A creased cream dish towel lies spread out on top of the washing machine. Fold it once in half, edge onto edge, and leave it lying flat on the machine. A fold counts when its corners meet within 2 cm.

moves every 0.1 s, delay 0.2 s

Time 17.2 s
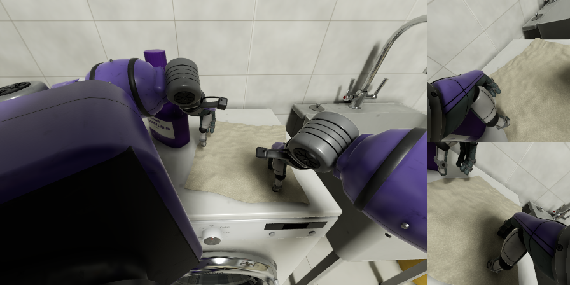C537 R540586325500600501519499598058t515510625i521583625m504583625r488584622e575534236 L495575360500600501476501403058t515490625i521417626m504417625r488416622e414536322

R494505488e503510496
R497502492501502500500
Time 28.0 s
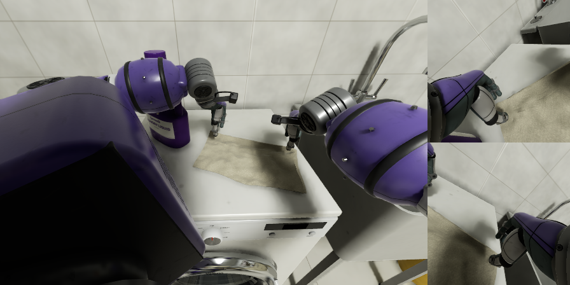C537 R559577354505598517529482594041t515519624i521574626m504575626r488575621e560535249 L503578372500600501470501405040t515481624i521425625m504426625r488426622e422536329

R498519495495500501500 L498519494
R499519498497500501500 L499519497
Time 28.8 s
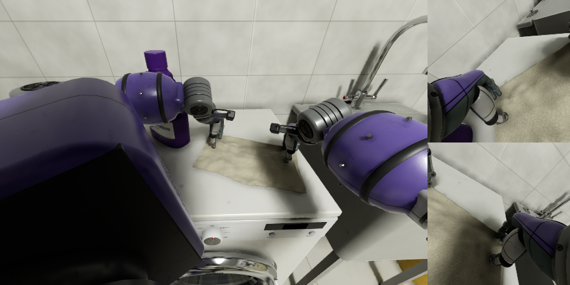C537 R557585351503600510530490595040t516520624i521574626m504575626r488575621e560537248 L502585369500600501470501404040t515481624i521425625m504426625r488425622e420537327

R496457488 L497457488
R496456485 L496457486
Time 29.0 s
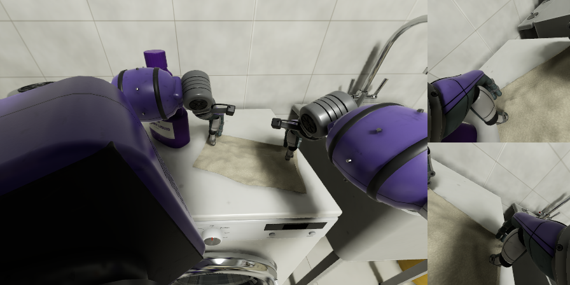C537 R557576349503599510530490595040t515520624i521574626m504575626r488575621e562533247 L501576367500600501470501404040t515481624i521425625m504426625r488425622e420538327

R496464486e509470491 L496465486
R496475489e505473492 L496475489e501498502
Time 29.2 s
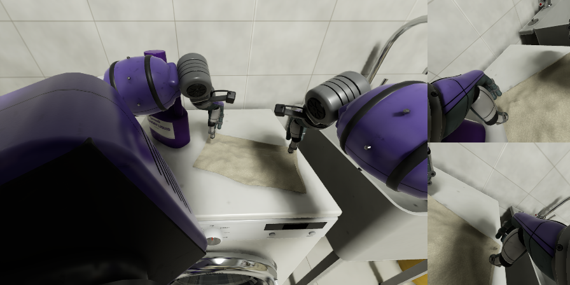C537 R556569347503599510530490595040t515520624i521575626m504575626r488575621e565527245 L501569365500600501470501404040t515481624i521425625m504426625r488425622e420538327

R498487494e502485495 L498487494e501499501
hold
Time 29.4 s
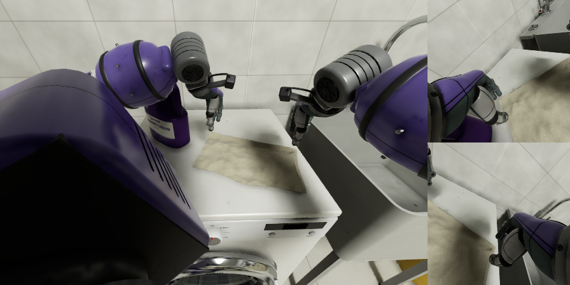C537 R555562344503599510530490595040t515520624i521575626m504575626r488575621e566521243 L500562362500600501470501405040t515481624i521425625m504426625r488425622e421538328

hold
hold
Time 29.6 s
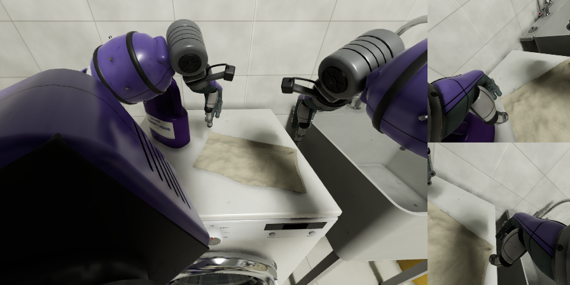C537 R555560343503599510530490595040t515520624i521575626m504575626r488575621e566520242 L499560361500600501470501405040t515481624i521425625m504426625r488425622e421537328

hold
hold
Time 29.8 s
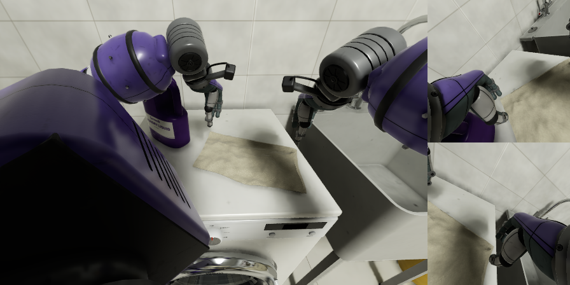C537 R555560343503600509530490595040t515520624i521575626m504575626r488575621e566520242 L499560361500600501470501405040t515481624i521425625m504426625r488425622e421537328

hold
hold
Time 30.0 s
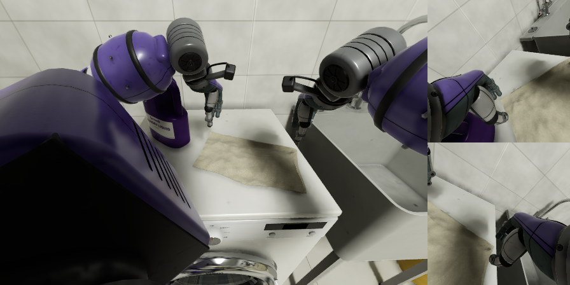C537 R555560343503600509530490595040t515520624i521575626m504575626r488575621e566520242 L499560361500600501470501405040t515481624i521425625m504426625r488425622e421537328

hold
hold
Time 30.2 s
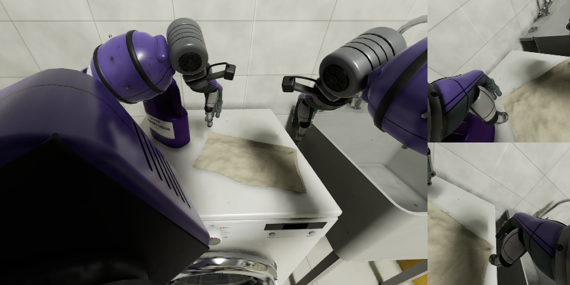C537 R555560343503600509530490595040t515520624i521575626m504575626r488575621e566520242 L499560361500600501470501405040t515481624i521425625m504426625r488425622e421537328

hold
hold
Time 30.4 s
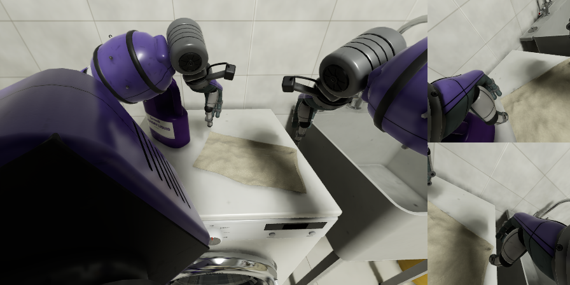C537 R555560343503600509530490595040t515520624i521575626m504575626r488575621e566520242 L499560361500600501470501405040t515481624i521425625m504426625r488425622e421537328

done
